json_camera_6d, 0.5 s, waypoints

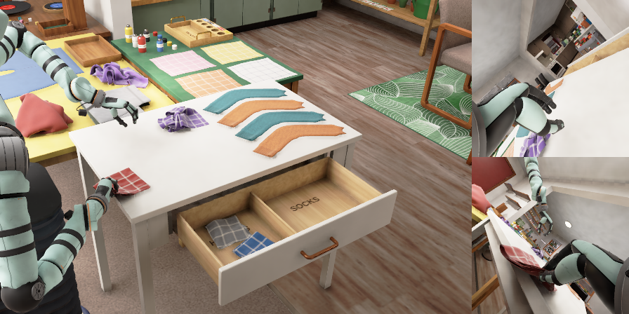R -385 107 1593, 14 20 97, 16 -97 18, 0, tips 12 30 106, 16 41 105, 3 43 106. L -372 -122 1786, 40 76 51, -91 36 19, 23, tips 13 -22 104, 17 -57 106, 3 -57 105. Base. Camera 1853, 2 -84 -55
{"right": {"position": [-0.385, 0.107, 1.593], "rotation": [-0.977, -0.129, 0.168, 0.159, -0.971, 0.179], "gripper": 0.000, "thumb": [0.012, 0.030, 0.106], "index": [0.016, 0.041, 0.105], "middle": [0.003, 0.043, 0.106]}, "left": {"position": [-0.372, -0.122, 1.786], "rotation": [0.040, 0.547, -0.836, -0.914, 0.358, 0.190], "gripper": 0.023, "thumb": [0.013, -0.022, 0.104], "index": [0.017, -0.057, 0.106], "middle": [0.003, -0.057, 0.105]}, "base": [0.000, 0.000, 0.000]}

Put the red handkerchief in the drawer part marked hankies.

{"right": {"position": [-0.339, -0.029, 1.542], "rotation": [-0.959, -0.174, 0.224, 0.282, -0.683, 0.674], "gripper": 0.000, "thumb": [0.015, 0.053, 0.097], "index": [0.016, 0.028, 0.099], "middle": [0.004, 0.036, 0.102]}, "left": {"position": [-0.372, -0.122, 1.785], "rotation": [0.040, 0.546, -0.837, -0.914, 0.358, 0.190], "gripper": 0.023, "thumb": [0.013, -0.022, 0.104], "index": [0.017, -0.057, 0.106], "middle": [0.003, -0.057, 0.105]}, "base": [0.000, 0.000, 0.000]}
